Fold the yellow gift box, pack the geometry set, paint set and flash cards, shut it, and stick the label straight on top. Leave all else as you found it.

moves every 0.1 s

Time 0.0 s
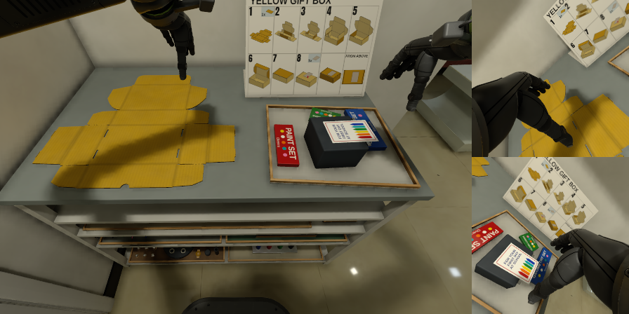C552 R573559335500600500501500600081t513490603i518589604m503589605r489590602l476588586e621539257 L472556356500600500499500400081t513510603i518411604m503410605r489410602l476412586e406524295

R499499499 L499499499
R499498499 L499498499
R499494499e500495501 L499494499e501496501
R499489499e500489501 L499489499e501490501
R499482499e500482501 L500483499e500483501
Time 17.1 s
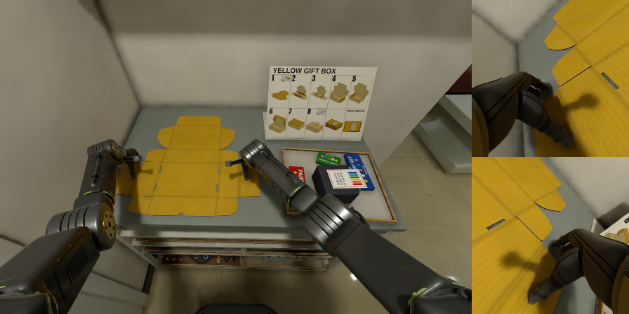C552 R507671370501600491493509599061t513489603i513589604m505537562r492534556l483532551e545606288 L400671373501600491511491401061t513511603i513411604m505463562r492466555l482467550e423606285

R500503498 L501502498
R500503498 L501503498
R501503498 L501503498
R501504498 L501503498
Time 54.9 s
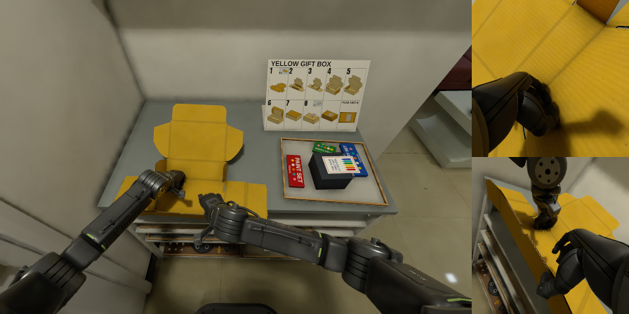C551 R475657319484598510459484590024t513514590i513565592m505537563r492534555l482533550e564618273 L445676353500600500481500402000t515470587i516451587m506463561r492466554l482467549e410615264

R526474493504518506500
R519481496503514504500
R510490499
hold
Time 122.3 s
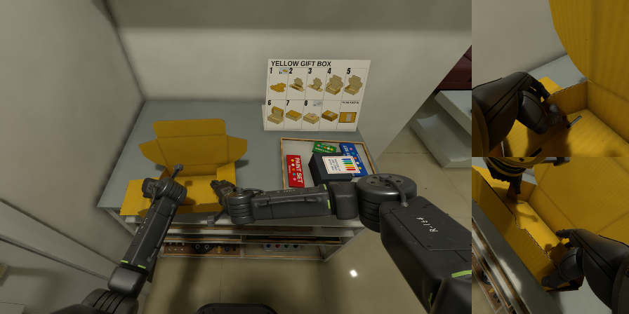C551 R485662329490599505464492593081t503516605i522611591m514620594r489605594l473596580e568595295 L428667350500588547598509483000t518470590i517458591m506462553r491464547l482465542e435627251

R508500499499494499500
R515499497499487499500t500499500
R520498498499481498500
R519498499499480498500
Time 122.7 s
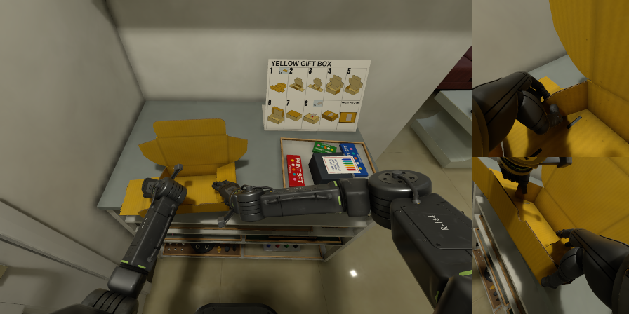C552 R489661328491600503450493586081t503515605i522611591m514620594r490606594l473596580e573592295 L429667350500588547598509483000t518470590i517458591m506462553r491464547l482465542e435627251

R518498501499479498500i499504496r498497502
R516499502499479498500
R515500504499479498500
R513500506499479498500e503470513
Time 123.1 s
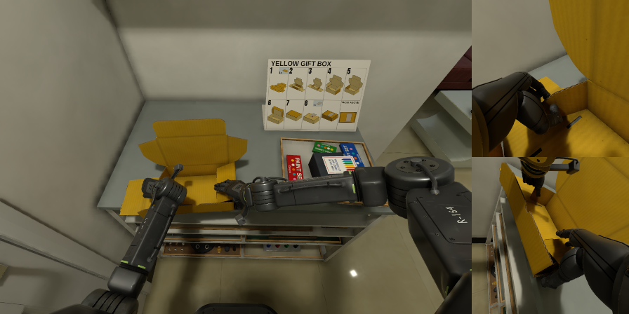C552 R494661329493600501433494574081t503515605i522611591m514620594r489608593l473596580e578584297 L428667350500588547598509483000t518470590i517458591m506462553r491464547l482465542e435627251

R512500507499480498500e498467515
R511500508499480498500
R510500510499480498500
R509500512500479498500
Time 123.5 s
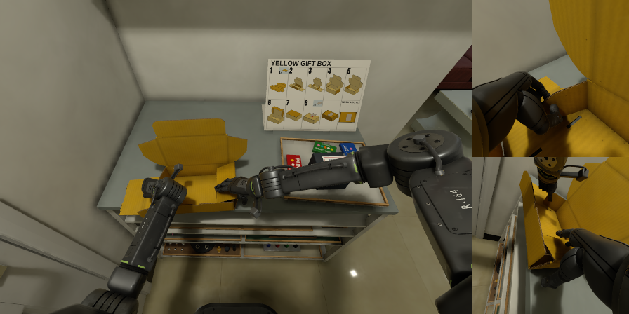C552 R497661331494600499417495555081t503515605i522611591m514620594r489608593l473596580e577574302 L428667350500588547598509483000t518470590i517458591m506462553r491464547l482465542e435627251

R509500514500479498500
R509500516501480498500
R508499518501480498500e460467515 Le501499501
R507499518501480498500e466480510
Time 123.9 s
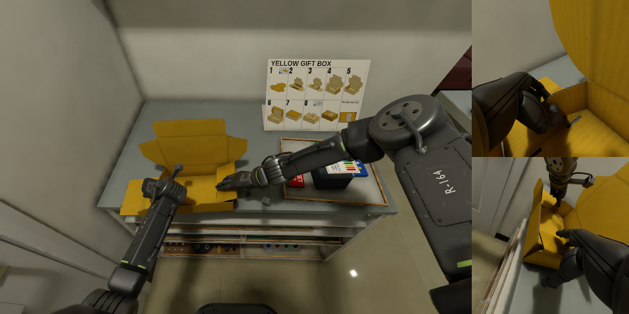C552 R500660337495600500405495531081t503515605i522611591m514620594r489606594l473596580e567561308 L429667350500588547598509483000t518470590i517458591m506462553r491464547l482465542e435627251

R507500516500479497500e474492506
R507501515500479497500e481500503
R506501515500479497500e484507502
R505501515500481497500e486510501
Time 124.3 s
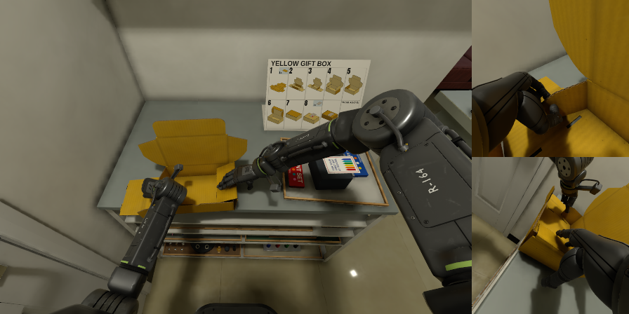C552 R502660341497600500400497510081t503515605i522612591m514620594r489607594l473596580e560560309 L428667350500588547598509483000t518470590i517458591m506462553r491464547l482465542e435627251

R503501511500487498500
R502501506500493498500
hold
hold
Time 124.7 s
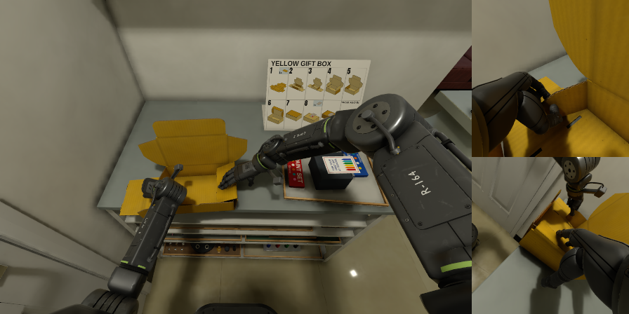C552 R503660344499600500400499497081t503515605i522612591m514620594r489608593l473596580e558562309 L429667350500588547598509483000t518470590i517458591m506462553r491464547l482465542e435627251

hold
Rt495491499r498500501
Rt496492499
Rt497499500r498500501
Rt502515501r499498502
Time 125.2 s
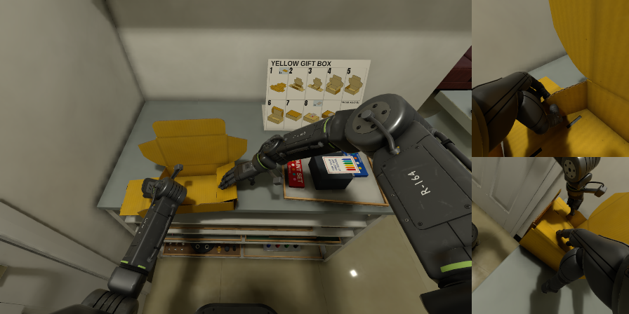C552 R504661344499600500400499497081t499508605i522612591m514620594r488610592l473596580e557562309 L428667350500588547598509483000t518470590i517458591m506462553r491464547l482465542e435627251

R499500499t502516501r500488507
Rt502513500
Rt501507500
Rt501503500
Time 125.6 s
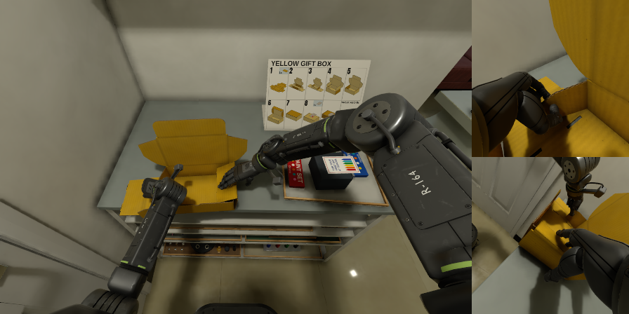C552 R503660344499600500400499497079t501525605i522612591m514620594r488607594l473596580e558562309 L429667350500588547598509483000t518470590i517458591m506462553r491464547l482465542e435627251

Rr501491505
Rt501501500
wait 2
R498501500t499500500
R496500500
R494499499e499503500
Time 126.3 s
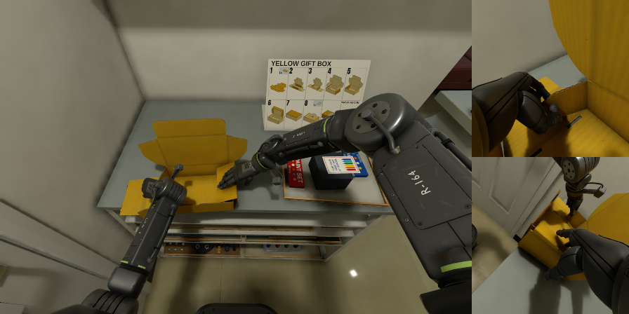C552 R503660344499600500400499497077t501526606i522612590m514620594r489606595l473596580e557562309 L429667350500588547598509483000t518470590i517458591m506462553r491464547l482465542e435627251

R494498499t501501499
R494498499r500494503
R493498499
R492497499t500499500
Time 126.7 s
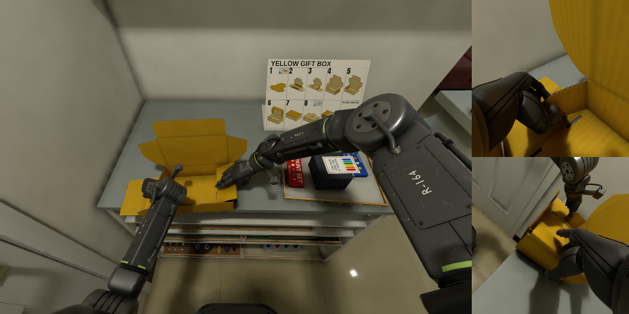C552 R501659344499600500400499498076t502528605i522612590m514620594r489601598l473596580e557562309 L428667349500588547598509483000t518470590i517458591m506462553r491464547l482465542e435627251

R492497499e499502500
R493498499r500496502
R493499499i499502498r500494502
R493499499r500493503
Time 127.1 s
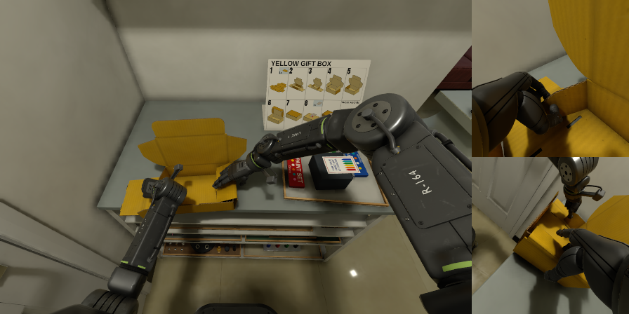C552 R499659343499600500400499497077t502527605i522613590m514620594r489598599l473596580e557562309 L428667349500589547598509483000t518470590i517458591m506462553r491464547l482465542e435627251

R492499499r500493502e498504500
R492499499r500494502e500504499
R492499499r500494502
Rr500494502
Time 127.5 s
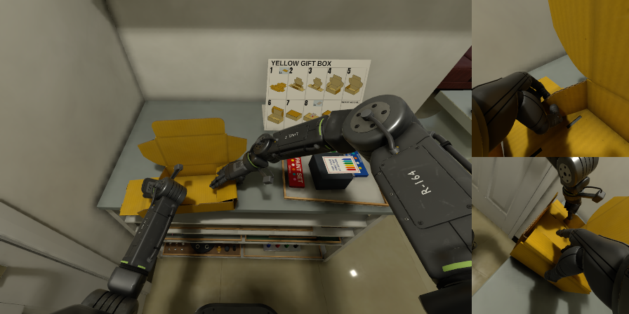C552 R496658343499600500400499497077t502527605i522612590m514620594r489590602l473596580e556562309 L428667349500589547598509483000t518470590i517458591m506462553r491464547l482465542e435627251

Rr500493502
Rr500493501
Rt500501500r500493501
Rt500496500r500492501
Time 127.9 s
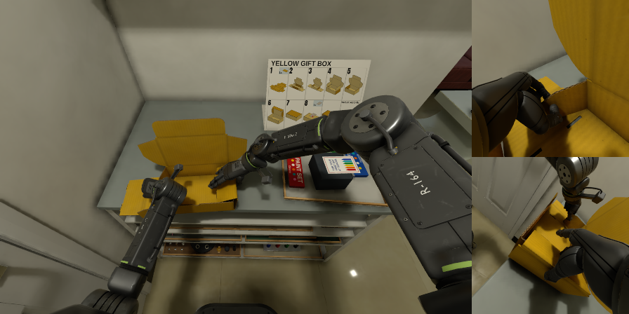C552 R495658343499600500400499497077t502526605i522612590m514620594r488583604l473596580e556563309 L428667349500588547598509483000t518470590i517458591m506462553r491464547l482465542e435627251

Rt500491500
Rt501489500
R500501500t500502500r501495501
R499502500t500509499
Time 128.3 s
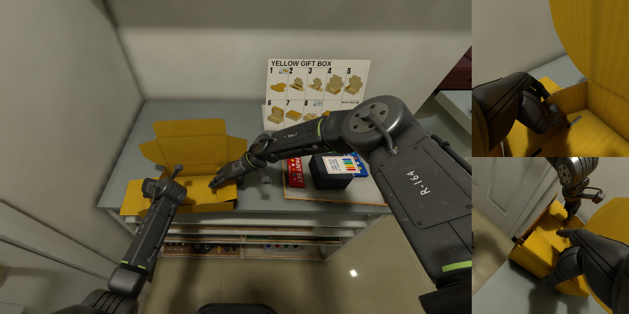C552 R495658343499600500400499497081t502518605i522612590m514620594r488581604l473596580e556563309 L429667349500588547598509483000t518470590i517458591m506462553r491464547l482465542e435627251

R498502500t500512499
R497503499t501508499e500506499
R497503499t502505500e501508499
R497504499t503501500
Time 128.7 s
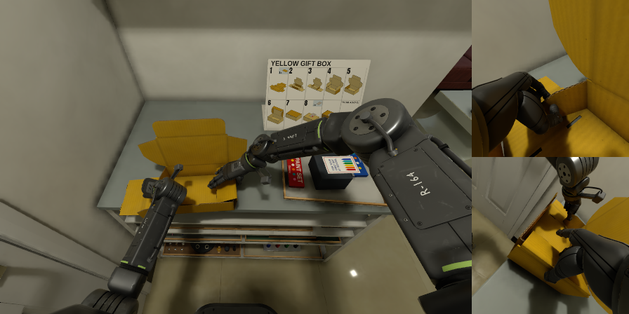C552 R495658343499600500400499497078t503525605i522612590m514620594r489580604l473596580e556564309 L428667350500588547598509483000t518470590i517458591m506462553r491464547l482465542e435627251

R497504499t505499501
R497505499t505496501
R497505499e499509499
R497506498
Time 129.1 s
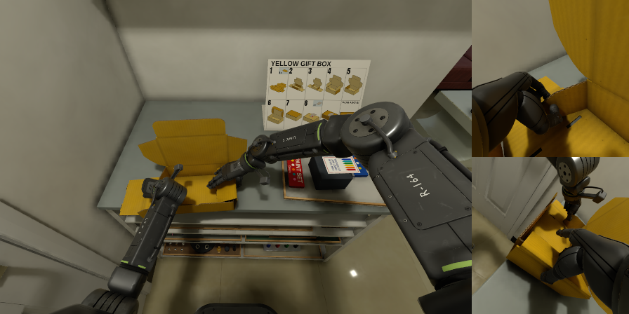C551 R494659343498600500400498497081t507521606i522612590m514620594r489579604l473596580e556565309 L428667350500588547598509483000t518470590i517458591m506462553r491464547l482465542e435627251

R498506499t499503500
R498506499t500506499
R498507499t499508499e499508498
Rt501507499e500509498
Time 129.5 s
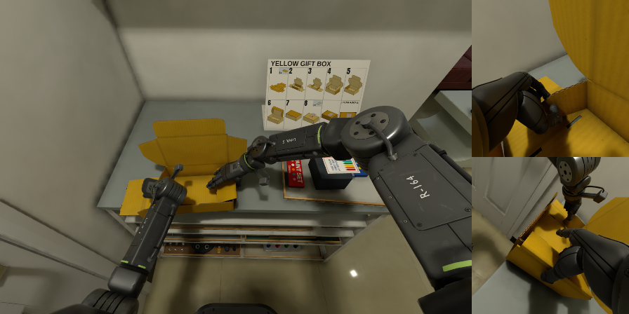C551 R493660344498600501400498498081t507522606i522612590m514620594r489580604l473596580e557567309 L428667350500588547598509483000t518470590i517458591m506462553r491464547l482465542e435627251

R498507498
hold
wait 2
R498506499
R497506499
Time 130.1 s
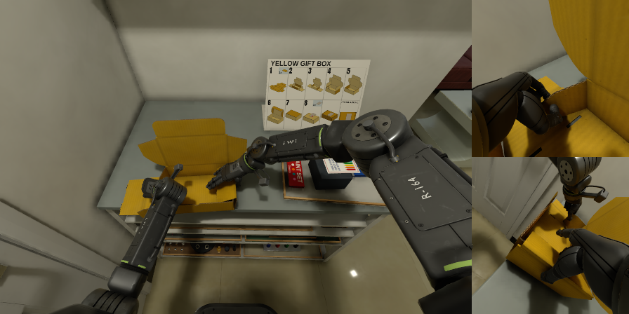C551 R493660344498600501400498498081t507522606i522612590m514620594r489580604l473596580e558569308 L428667350500588547598509483000t518470590i517458591m506462553r491464547l482465542e435627251

R496506498e496508499
R495505498e498507498
hold
R495504498
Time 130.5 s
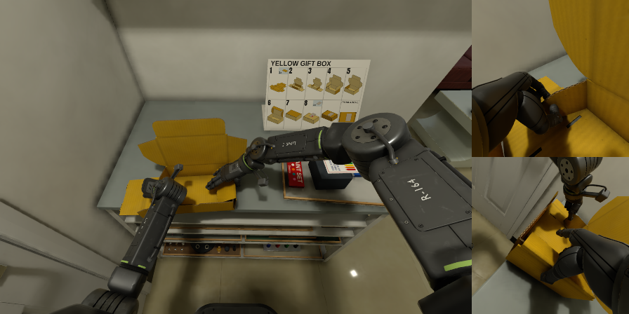C551 R493661343498600500400498498081t507521606i522612590m514620594r489579604l473596580e558570308 L428667350499589547598509483000t518470590i517458591m506462553r491464547l482465542e435627251

R495503498
R495503498e497506499
Rr500499500
R496502499t502509499r500501500
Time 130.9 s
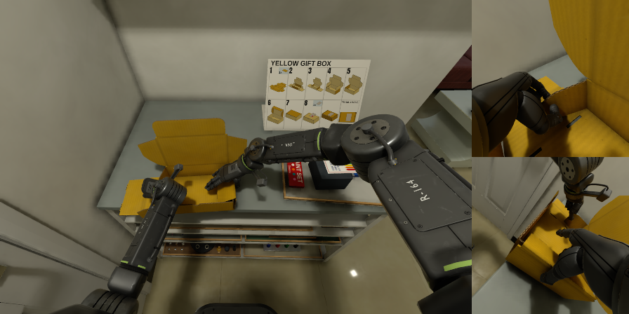C552 R492661343499600500400499498081t507521606i522612590m514620594r489579604l473596580e557571308 L428667350500589547598509483000t518470590i517458591m506462553r491464547l482465542e435627251

Rr500499500
R497501499500500500500
hold
hold
hold
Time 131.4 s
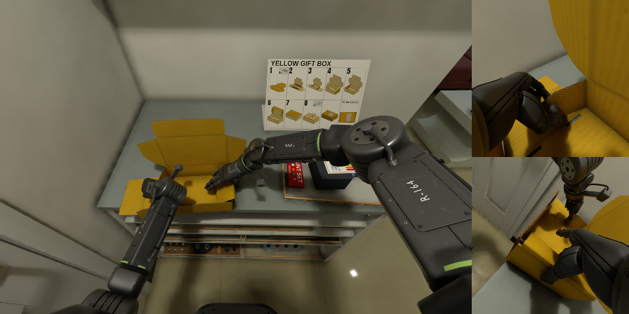C552 R492661343499600500400499498081t507521606i522612590m514620594r489579604l473596580e558571307 L428667349500589546598509483000t518470590i517458591m506462553r491464547l482465542e435627251

Rt505477499i495474514m490465511r500507498l503488508 L499506500
Rt505474498i495466515m489459511l503484510 L499507500
R498501499i496470511m492465507l503485508
Ri499486502l501492504
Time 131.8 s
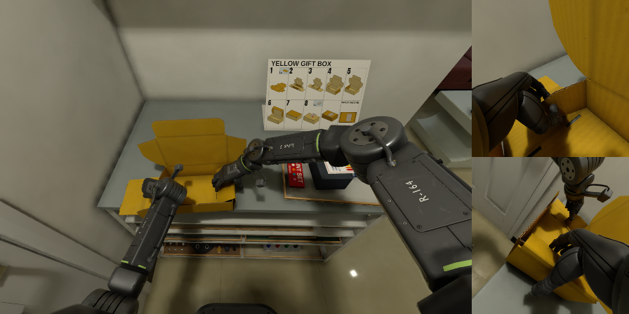C552 R491661343499600500400499498071t512499605i518582605m504583605r489585602l476582589e558572308 L429667350500588547598509483000t518470590i517458591m506462553r491464547l482465542e435627251

Rt501502501i500499501m500501501l500499501
Rt501507501i500500501m500502500r500499500l500501500
R500501500t501510501i500497501m500499500l500499500
R500502500t500507500i500496500l500498501
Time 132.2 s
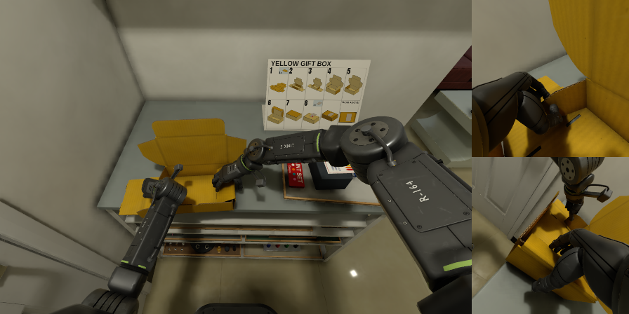C551 R491661343499600500400499498064t513504606i517581606m504582605r489585602l477579590e558572308 L428667350500588547598509483000t518470590i517458590m506462553r491464547l482465542e435627251

R500503500m500498500e502506498
Rr500499500e503507498
R501503500t500502500i500496501m500498500l500499501
R501504500
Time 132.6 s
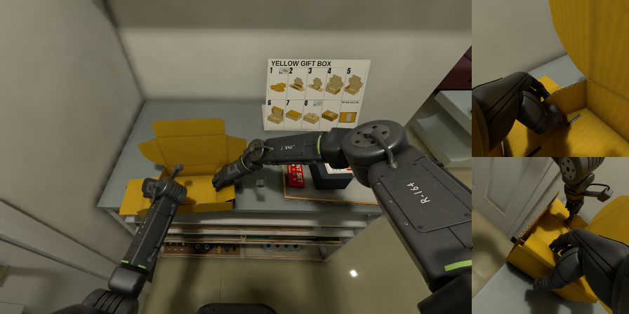C551 R492662343498600500400498498062t513507606i518581606m504582605r489584602l477577591e558573307 L428667350500588547598509483000t518470590i517458590m506462553r491464547l482465542e435627251

Rr500499500
R501505500i500495500
R501505500
R501506500r500499500
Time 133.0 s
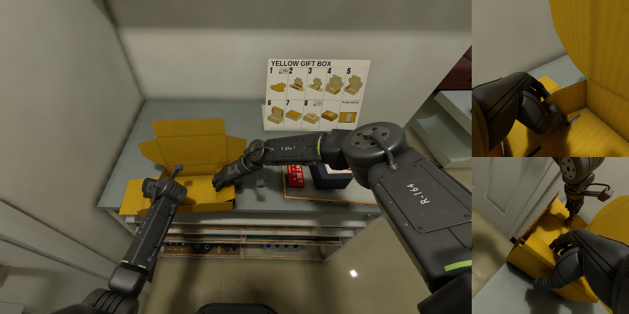C551 R492662343498600500400498498061t513508606i518580605m504582605r489583602l477577591e559574307 L429667350500588547598509483000t518470590i517458590m506462553r491464547l482465542e435627252

hold
hold
Ri500495501r500499500
hold
hold
Rr500499500
hold
Rr500499500
Rr500499500
hold
Rr500499500
hold
Rr500499500
hold
Rr500498500
hold
hold
hold
Rr500498500
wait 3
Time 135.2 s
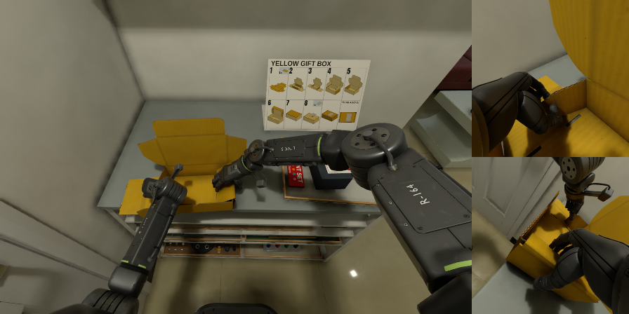C551 R492662343497600500400497498061t513508606i518581605m504582605r489579602l477577591e559575307 L429667350500588547598509483000t518470590i516458591m506462553r491464547l482465542e435627252

Rr500498500
hold
hold
hold
hold
hold
Rr500498501
hold
hold
Rr500499500
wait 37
Li503515489
hold
hold
hold
hold
hold
hold
hold
hold
R501496500
R501489499
R499488500
R497491499i500495500m500497500r500499500l500499500 Lt499483491
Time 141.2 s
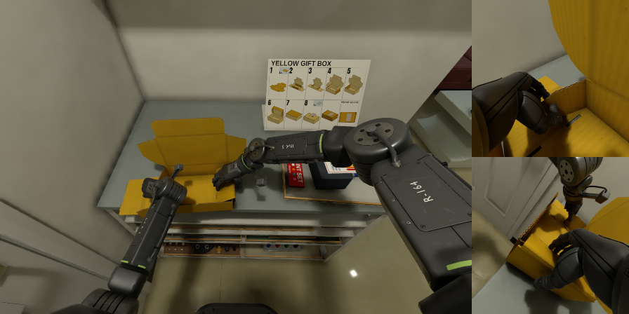C551 R492660343498600500400498498060t513508606i518579605m504581605r489579602l477577591e559572307 L428667350500588547598509483000t518470590i516458591m506462553r491464547l482465542e435627251

R495496499t500501499r500499500
R494498499i500497500m500498500l500499501
Rt500503499i500497500m500497500r500499500l500498501
Rt500504500i500495500m500495500r500499500l500495501
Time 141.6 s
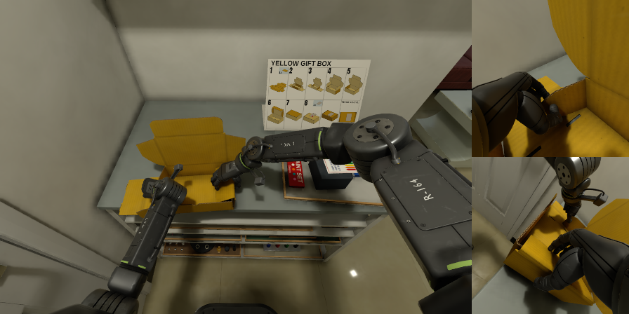C552 R490659343499600500400499498054t513509605i518575605m504578605r489578602l477576591e558570308 L428667350500588547598509483000t518470590i516458591m506462553r491464547l482465542e435627251

Rt500505500i500495500m500495500l500495500
R499500500t500505500i500495500m500495500r500499500l500495500
Rt500505499i500495500m500496500l500497500
Rt500505499i500495500r500499500l500497500
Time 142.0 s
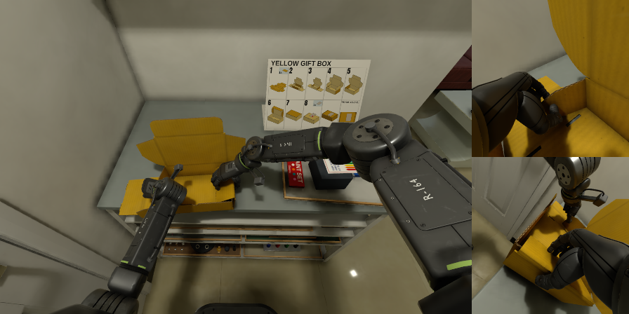C552 R490658343499600500400499498047t513512605i518571605m504573605r490577602l477570592e558570308 L428667350500588547598509483000t518470590i516458591m506462553r491464547l482465542e435627251

Rt500506499m500496500r500499500l500497500
Ri500496500
Rt500507500r500499500l500498500
Ri500496500
Rt500507499m500497499r500499500
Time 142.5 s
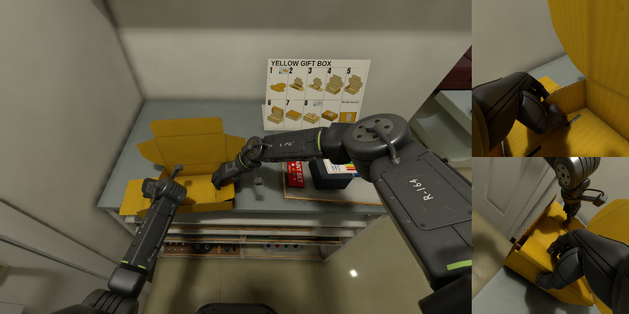C551 R490658343499600500400499498044t513513605i518569606m504571605r490576602l477566592e558570308 L428667350500588547598509483000t518470590i516458591m506462553r491464547l482465542e435627251

Rt500508499m500496500r500499500l500499500
hold
Rt501509499i500496500m500497500r500499500
hold
Rt500503500i500496500m500496500r500496500
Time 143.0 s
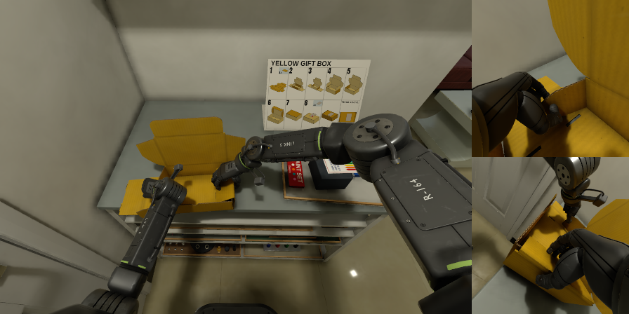C551 R490658343499600500400499498042t513513605i518567606m504570606r490574602l477565592e558570308 L428667350500588547598509483000t518470590i516458591m506462553r491464547l482465542e435627251

Rt501513500i500492500m499492500r499490500
Rr497491501
Ri500494500m500494500r498488498
Ri500497500r500488498
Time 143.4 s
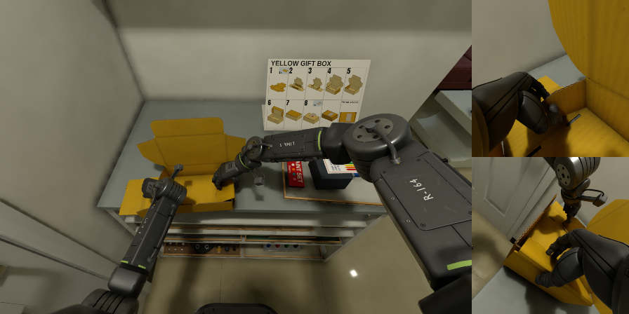C551 R490658343499600500400499498039t513514606i518564606m503567606r487564602l477565592e558570308 L428667350500588547598509483000t518470590i516458591m506462553r491464547l482465542e435627251

Rr501489497
Ri500498500m500496500r502489497
Rm500498500r502489496
Ri500498500
Rt500513498i500497500r501492498
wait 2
Ri500496500m500497500 L499504500
Ri500495500m500496500 L499502501
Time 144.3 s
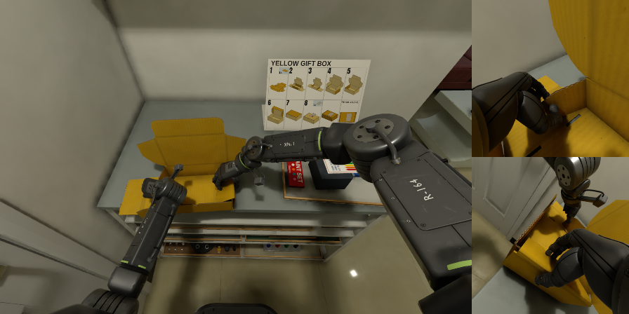C551 R490658343498600500400498497038t513513606i518563607m503565607r489557600l477565592e558570308 L428667350500588547598509483000t518470590i516458591m506462553r491464547l482465542e435627251

Ri500494500m500495500 L499499502
Ri500495499 L500497502
R500501500t500514498i500496499
R500502500i500497499r500495499
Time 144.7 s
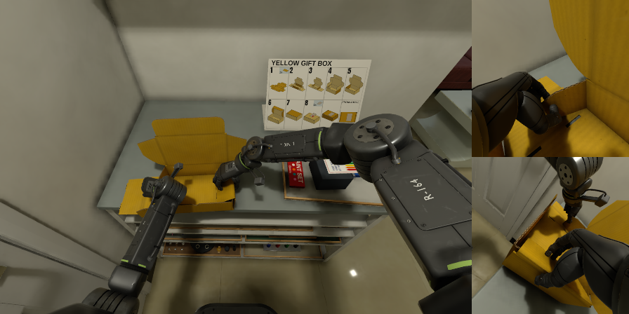C552 R490658342498600500400498497037t513512606i518561606m503564607r489555600l477565592e559570307 L429666350500589546598509483000t518470591i516458591m506462553r491464547l482465542e436627251

R500503499
hold
R500504499 L500499500
R500505499 L500499500
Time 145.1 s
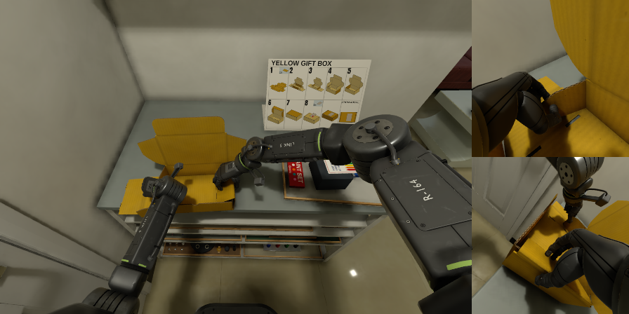C552 R490659342498600500400498497037t513512606i518560606m503564607r489555600l477565592e559571307 L429666350499589546598509483000t517469591i516458592m506462553r491464547l482465542e436627251

R500506499
R500506499
R500507499
R500508499
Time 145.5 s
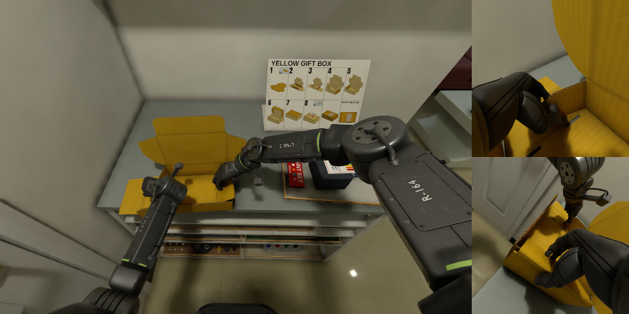C552 R490659343498600501400498497037t513512606i518560606m503563607r489554599l477565592e558571307 L429666350499589546598509483000t517469591i516458592m506462553r491464547l482465542e436627252

R500509499m500498500
R500510499m500497500r500497500
hold
hold
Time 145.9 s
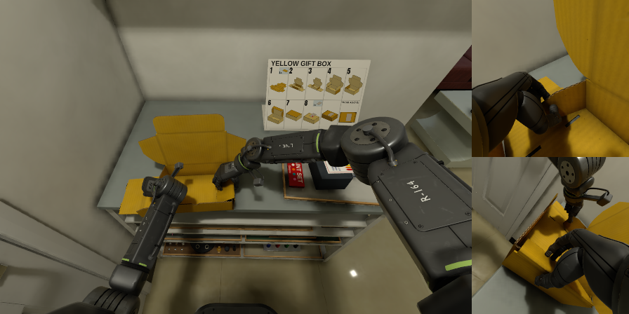C551 R490660343498600501400498497036t513512606i518559606m503562606r489554599l477565592e558572308 L429666351499589546598509483000t517469591i516458592m506462553r491464547l482465542e436627252

hold
R500506499t500507499i500499500m500499500r500499500
R501502499t500501500i500501500m500501500r500500501
R501499499t500499500r500501500l500501500
R501497499l500501500
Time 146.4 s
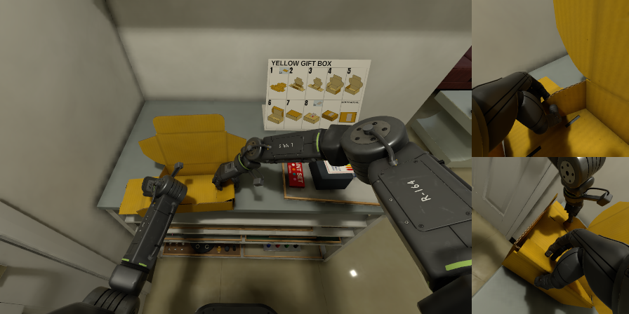C552 R490659343498600501400498497038t513510606i518560606m503562606r489553599l477565592e558571307 L429666350499589546598509483000t517469591i516458592m506462553r491464547l482465542e436627252

R500497499i500501500m500501500l500499500
Rt500512498i499494499m500496499r501505503l500495500
R499498498t500513498i499493499l500490500
Rm500495499
